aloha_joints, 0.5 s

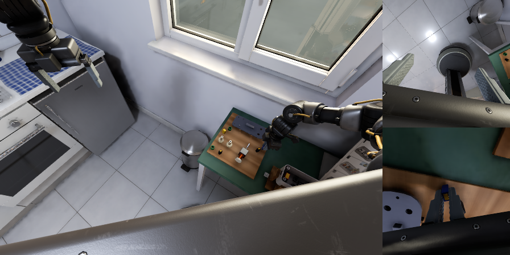R joints 55 57 -96 83 -52 -14 41, 421 -469 38, 0 0 -100, -95 32 0, 11. L joints 127 29 -120 100 -74 30 157, 531 252 481, 0 0 -100, 0 -100 0, 110. Torso joints 896. Base. Camera 119 -13 799, 54 -10 -84, -18 -98 0
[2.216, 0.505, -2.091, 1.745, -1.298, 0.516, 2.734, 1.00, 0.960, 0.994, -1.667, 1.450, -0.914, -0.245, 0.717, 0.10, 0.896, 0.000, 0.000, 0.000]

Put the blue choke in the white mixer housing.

[2.217, 0.506, -2.091, 1.747, -1.299, 0.516, 2.735, 1.00, 1.050, 1.056, -1.677, 1.577, -1.000, -0.251, 0.790, 0.00, 0.896, 0.000, 0.000, 0.000]
